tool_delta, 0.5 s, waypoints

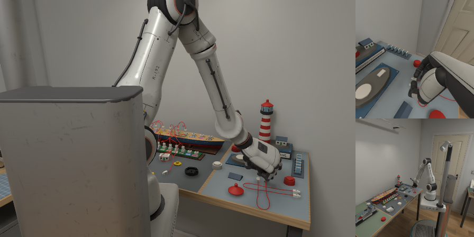R 316 488 879, 6 88 46, 95 9 -30, 3, tips 25 49 155, 26 84 157, 9 62 105, -14 57 94, -31 55 85. Base. Camera 534, -1 29 96, 100 2 0

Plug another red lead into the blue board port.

R480525513490492494499t500500500i500500500m500500499r500500500l501501500 B500500500
